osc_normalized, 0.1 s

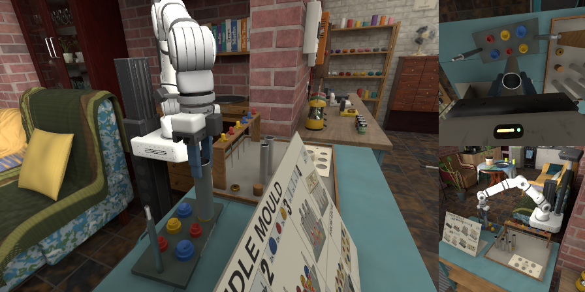R 467 -491 202, 0 0 -100, 2 100 0, 38. Base. Camera 667 -841 416, -38 84 -39, 92 40 -5

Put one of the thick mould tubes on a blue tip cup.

[-0.042, -0.122, 0.001, 0.000, 0.000, 0.000, 1.00, 0.000, 0.000, 0.000]
